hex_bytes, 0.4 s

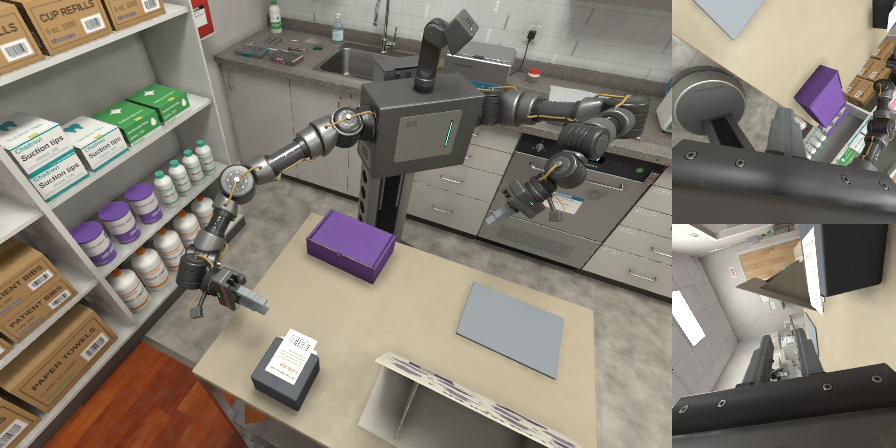R -170 754 452, 90 6 -44, -5 100 2, 28. L 429 689 676, -62 79 -5, -78 -62 -7, 0. Base. Camera 895, 1 72 69, 100 -1 0

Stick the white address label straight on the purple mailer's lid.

80EA6D98C800800800BED800800800800800800FFF800800800
